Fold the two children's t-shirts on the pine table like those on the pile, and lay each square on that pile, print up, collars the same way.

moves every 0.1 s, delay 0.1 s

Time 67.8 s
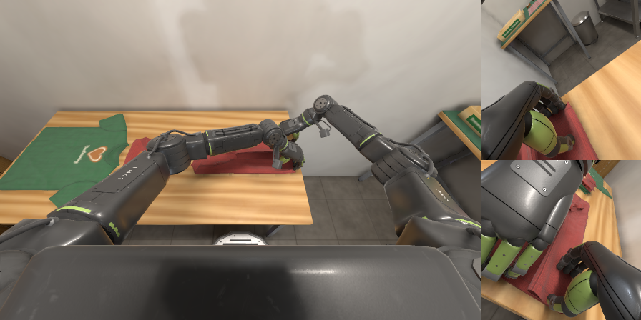C558 R549643363500600500400500500044t515517624i521576626m504576625r488577622l472579609e595583296 L548644332500600500400500500044t515483624i521424625m504423625r487423622l472421609e454584308 E500558

R499503498 L499503499
L499504499
R499503499 Lt501499500
R499503499500500500500 L499503499t501499500m500500501
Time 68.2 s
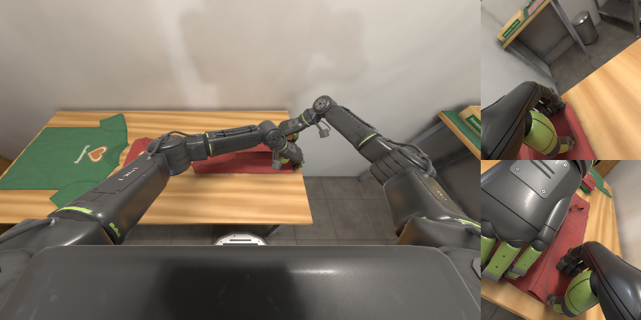C558 R549643363500600500400500500044t515517624i521576626m504576625r488577622l472579609e595584296 L548644332501600501400501500044t515483624i521424625m504424625r487423622l472421609e454585308 E500558

hold
hold
Rt500501500i500501499 Li500499500m500500501
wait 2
Lt501498500
Ri501501501
Rm500501501 Lm500499501
Rt500502501
Li499499501
Rt500506500i500496500m500495500r500494500l500494500 Lt501494500i500504500m500505500r500506500l500505500
R498503498i499495500 L497503499t500495500i500505500
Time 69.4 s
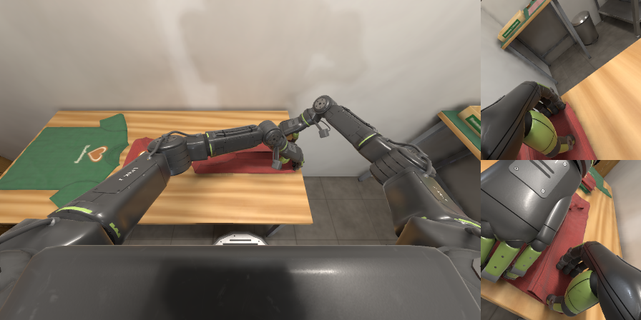C558 R549643363500600501400500500044t515517625i522576625m504576626r488576622l472579609e595584297 L548644332501600501400501500043t515483624i521424626m504425625r487423622l472421609e454585308 E500558

R497503498t500506500i499495500m500494500r500494500l500495500 L496503499t500495500i500506500m500505500r500506500l500505500
R496503498t500506500i500495500m500494500r500494500l500495500 L495503499t500496500i500505500m500505500r500506500l500505500
R496503498i500495500m500494500r500494500l500495500 L495503499t500496500i500505500m500505500r500506500l500505500
R496503498t500507500i500495500m500494500r500494499l501495500 L494503499t500496500i500506500m500505500r500506500l500505500
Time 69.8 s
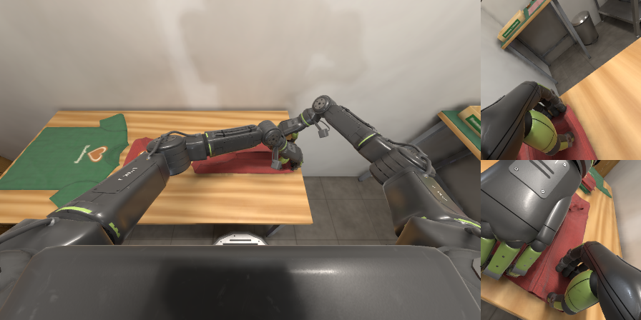C558 R548643363500600501400500500034t515521625i521569625m504569626r488568622l472571609e594584297 L547644332501600501400501500032t515478624i521431626m504431625r487432622l472429609e453585308 E500558

R496503498t500507499i500495500m500494499r500494499l501495500 L494503499t500496500i500505500m500504500r500506500l500505500
R496503498t500508499i500495500m500494499r500494500l500495500 L495503499t500496500i500506500m500504500r500506500l500505500
R496503498t500507500i500495500m500494500l500495500 L495503499t500496500i500506500m500504501r500506500l500505500
R496503498t500506500i500494500m500495500r500495500l500495500 L495504499t500496500i500506500m500504501r500506500l500505500
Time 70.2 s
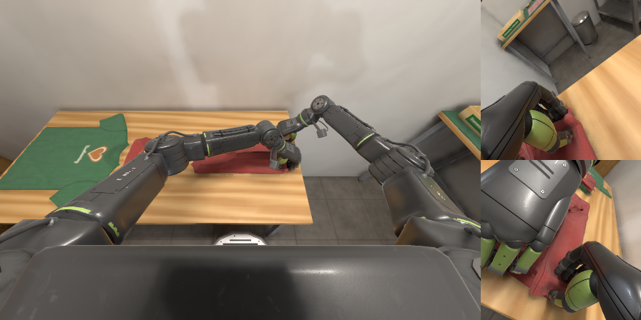C558 R547643363500600500400500500021t515527625i521563626m504562625r488561622l472564609e594584297 L546644332501600501400501500021t515473624i521437626m504436625r487440622l472435609e452585308 E500558

R496503498t500506500i500494500m500495500r500495500l500495500 L494503499t500495500i500506499m500504500r500506500l500505500
R496503498t500507500i500494500m500494500r500495500l500495500 L494503499t500495500i500507499m500505500r500506499l501505500
R497503499t500508500i500494500m500495500r500495500l500495500 L494504499t500495500i500506500m500505500r500506499l501505500
R497504499t500503499i500493499m500494499r500494500l500495500 L495504499t500495500i500505500r500506500l500505500
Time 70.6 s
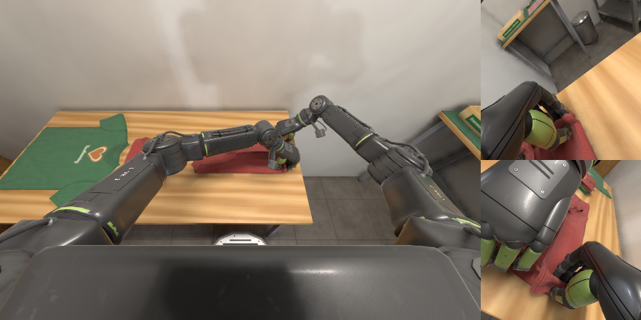C558 R546643363500600501400500500011t515531625i521557626m504556626r488555622l472558609e593584297 L545644332501600501400501500011t515469625i521444626m504442625r487447622l472441609e451585308 E500558

R496504498i500493499m500493499r500494500l500495500 L494504499t500494500i500507500m500504501r500505500l500505500
R496503498i500493498r500495500l500495500 L494504499t500493499i500508498m500505500r500504500l500505500
R496503498i500494498m500494499l500495500 L494504499t500497499i500503499m500505500l500505500
Rt501511498i499496499m500498499 Lm500506500l500504500
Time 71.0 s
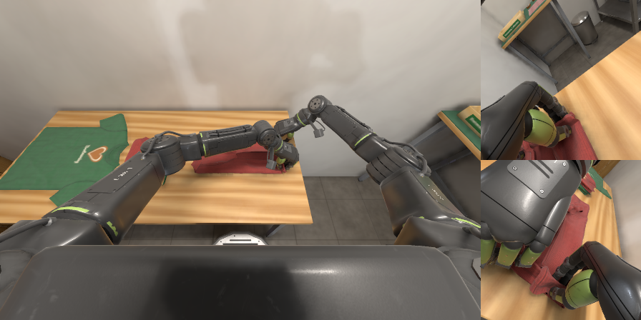C558 R544643363500600501400500500008t514529625i521551625m504551626r488548622l472552609e593584297 L544644332501600501400501500006t514467625i522447626m504446626r487451622l472448609e449585308 E500558

Rt502523493i499492497m500496497 L495504499t501490497i499506498m500502499
Rt504533487i498486493m501493495 Lt502478493i499512496m501504497
Rt504534485i498483492m501491495 Lt504468488i498517493m501506496
Rt504533486 L497504499t504466486i498518492m501508496
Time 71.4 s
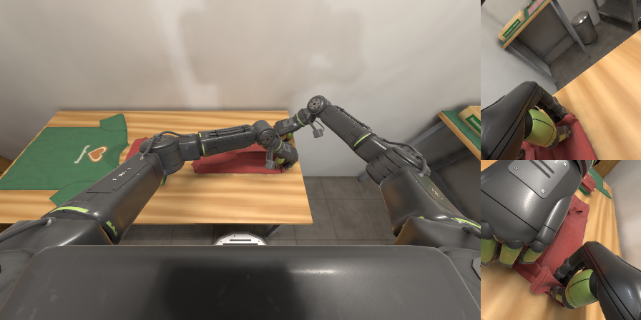C558 R544643363500600500400500500005t514533625i519552625m504552626r488548622l472549609e593584297 L543644332501600501400501500004t514466625i521447626m504447625r487452622l472451609e449585308 E500558

R500503499
Rt504533486 Li501519492
Rm501490495
Li500520491m500509495
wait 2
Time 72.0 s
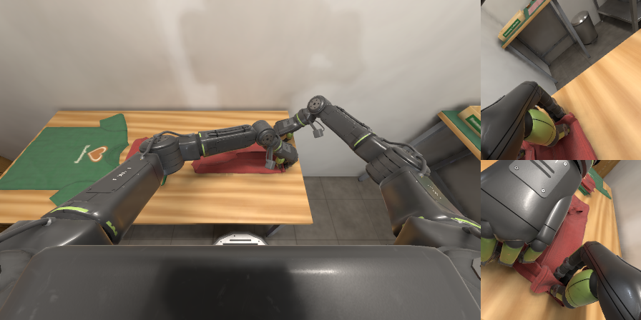C558 R544643363500600501400500500004t515533625i522551626m505552626r487548622l472549609e593584297 L543644332501600501400501500003t514465625i520447626m504446625r487452622l472451609e449585308 E500558

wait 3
R499500498 L497501498
R498496498500500501500 L496497498499500502500
R496491498500500502500r500499499 L495492499499500503500
R494485498500500503500 L494486498500500503500
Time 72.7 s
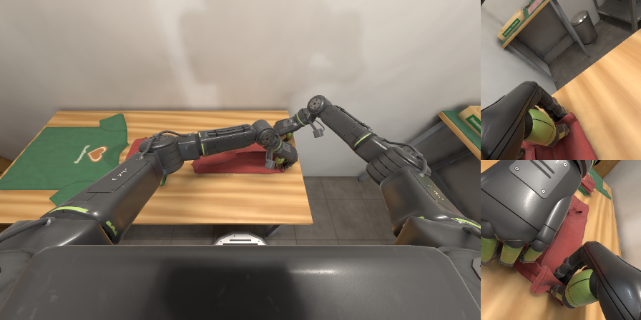C558 R544642363499600500400499500004t515533625i522551626m505552626r487548622l472549609e593584297 L543643332500600500400500500003t514465625i520447626m504446626r487451623l472451609e449584308 E500558

R493481498500500503500 L493481498500499503500
R492480498500500503500 L492480498500499504500
R491481499500500503500 L491481499500500504500
R490482500499500504500 L491482499500500504500
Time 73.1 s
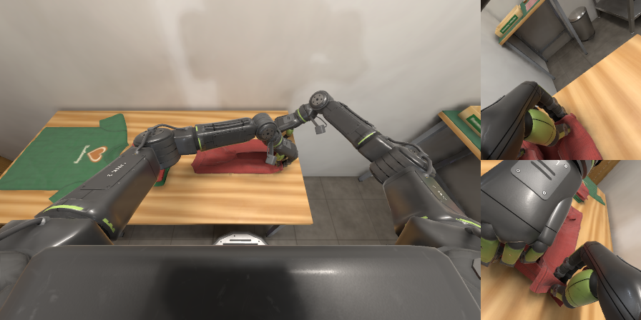C558 R541636362495600500400495500004t515533625i522552626m505552626r487548622l472549609e594583296 L540637332495600500400495500003t514465625i520447626m504446626r487451623l472451609e447580310 E500558

R489482499499500504500 L490482499499500504500
R488483499500500503500 L488483499499500504500
R487484499500500503500 L487483499500500504500
R486484499500500503500 L486484498500500503500
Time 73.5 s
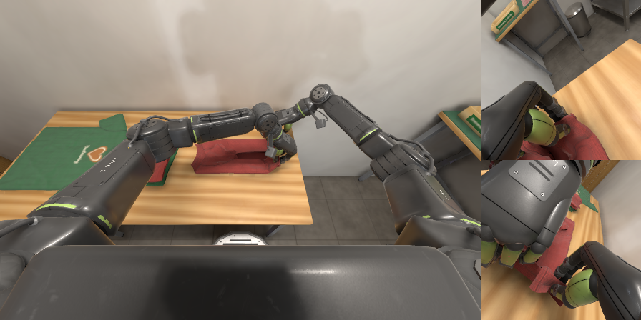C558 R536628362489599500401489500004t515534625i522552626m505552626r487548622l472549609e594582297 L535629332488599499401488500003t514465625i520447626m504446626r487451623l472451609e444574313 E500558

R485484499500500503500 L485484499500500503500
R484486499500500504500 L483486499500500504500
R484487499 L484487499500500503500
R485489499500500503500 L485488499500500503500e491488503
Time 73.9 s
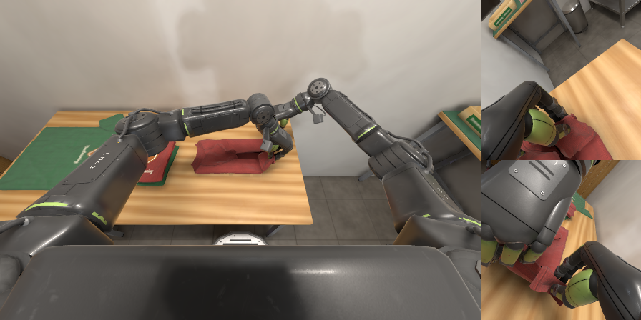C558 R530622362484599499401484500004t515534625i522552626m505553626r487548622l472549609e592581299 L528623332483599500401483500003t513465625i520447626m504446625r487451623l472451609e440570314 E500558

R488491499 L488491499e493491502
R492494498 L491494499500500502500
R495496498501500501500 L495497498
L498498499
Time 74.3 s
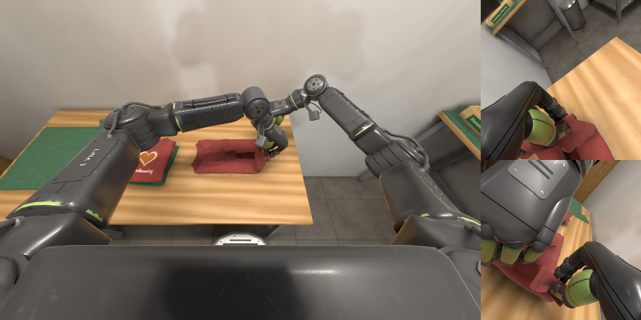C558 R526619362482598499402482500004t515534625i522552626m505553626r487548622l472549609e591581299 L524620332480598499402480500003t513465625i520447626m504446625r487451623l472451609e438568314 E500558

hold
hold
hold
hold
B500504500
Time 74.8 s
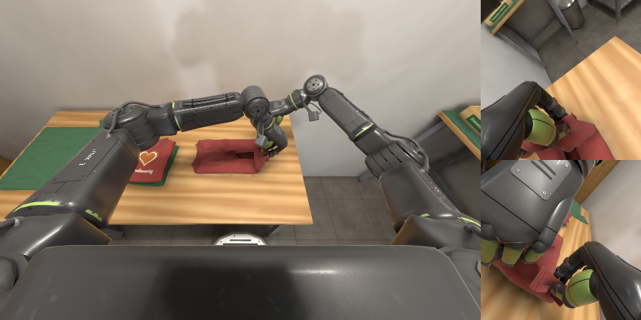C558 R525619362481598500402481500004t515534625i522552626m505553626r487548622l472549609e591581299 L524620332480598499402480500003t513465625i520447626m504446625r487451623l472451609e437568314 E500558

B500515500
B500530500
B500543500
R492498499500500499500 B500552500
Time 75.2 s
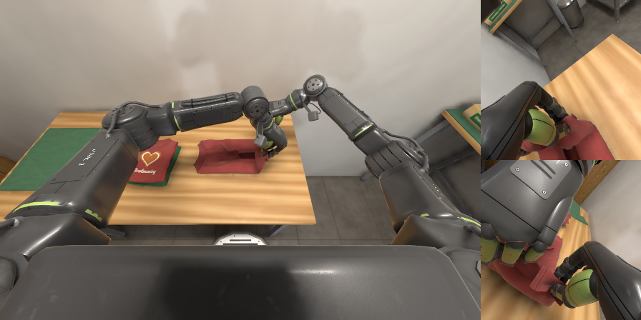C558 R524619362480598500402480500004t515534625i522552626m505553626r487548622l472549609e588581299 L522620332479598500402479500003t514465625i520447626m504446625r487451623l472451609e434568314 E500558

L496498499500500499500 B500556500
B500553500
B500544500
L505500498 B500530500
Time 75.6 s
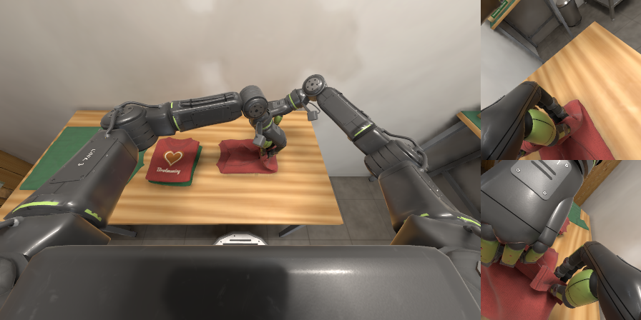C558 R525619362482598500402482500004t515534625i522552626m505553626r487548622l472549609e591581299 L525619332481598499402481500003t514465625i520447626m504446625r487451623l472451609e437568314 E500558

B500515500
hold
hold
hold
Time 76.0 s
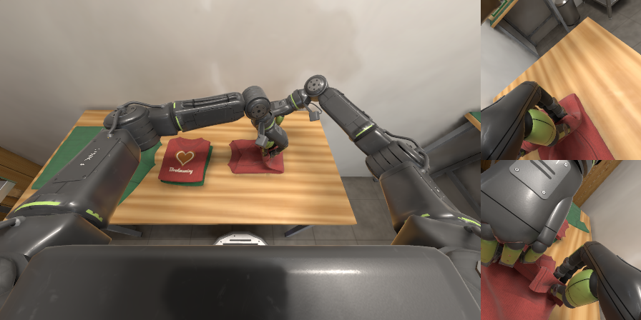C558 R526619362481598500402481500004t515534625i522552626m505553626r487548622l472549609e593581299 L525620332481598499402481500003t514465625i520447626m504446625r487451623l472451609e440568314 E500558

hold
hold
hold
hold
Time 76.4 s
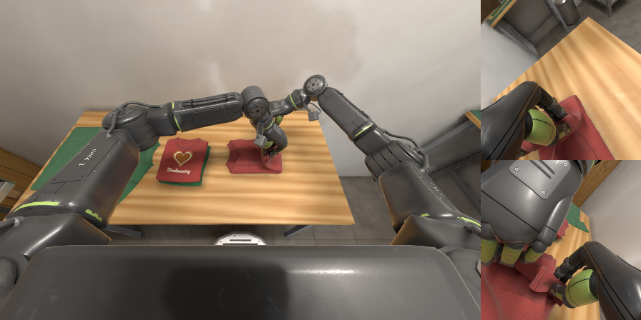C558 R525619362481598500402481500004t515534625i522552626m505553626r487548622l472549609e591581299 L524620332480598499402480500003t514465625i520447626m504446625r487451623l472451609e437568314 E500558

hold
R501499499
hold
hold
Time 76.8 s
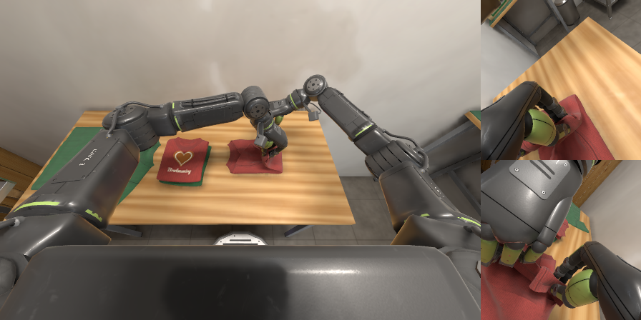C558 R525619362481598500402481500004t515534625i522552626m505553626r487548622l472549609e591581299 L524620332480598499402480500003t513465625i520447626m504446625r487451623l472451609e437568314 E500558

R497498499500500498500 L497499499500500498500
R495499499500500496500 L496499499500500496500
R494499498500500494500 L494499499500500494500
R493500498500500492500 L493499499500500493500
